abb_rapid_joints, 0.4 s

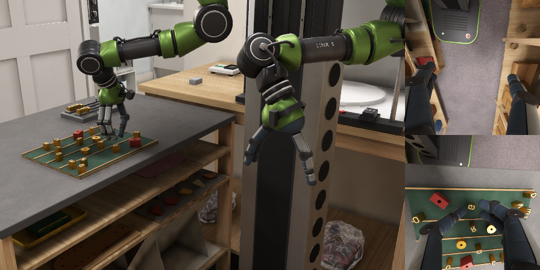R joints 43 -16 97 -23 -105 -62, 224 -374 69, 9 19 -98, 96 24 14, 23, tips 0 -21 145, 12 19 147, -12 20 146. L joints -35 -32 118 -34 -109 -60, 224 190 138, 0 0 -100, 0 100 0, 126, tips 0 75 145, 12 -74 147, -12 -74 147. Torso joints 838. Base. Camera 955 643 533, -69 -63 -36, -68 74 0
T_ROB_R: MoveAbsJ [43.0,-16.5,97.2,-23.1,-104.6,-62.0], vmax, fine, tool0;
T_ROB_R: g_MoveTo 22.7;
T_ROB_R: Set_thumb [0.0,-20.5,145.1];
T_ROB_R: Set_index [11.5,18.9,146.5];
T_ROB_R: Set_middle [-11.5,19.5,146.3];
T_ROB_L: MoveAbsJ [-35.4,-31.6,118.1,-33.7,-108.7,-59.5], vmax, fine, tool0;
T_ROB_L: g_MoveTo 126.1;
T_ROB_L: Set_thumb [0.0,75.2,145.4];
T_ROB_L: Set_index [11.5,-74.1,146.5];
T_ROB_L: Set_middle [-11.5,-74.1,146.5];
Set_torso [837.5];
Set_base [0.0,0.0,0.0];

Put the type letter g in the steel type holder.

T_ROB_R: MoveAbsJ [41.6,-15.8,94.2,-23.6,-102.9,-61.6], vmax, fine, tool0;
T_ROB_R: g_MoveTo 22.8;
T_ROB_R: Set_thumb [0.0,-20.2,145.1];
T_ROB_R: Set_index [11.5,18.6,146.6];
T_ROB_R: Set_middle [-11.5,19.6,146.2];
Set_base [0.0,0.1,0.0];
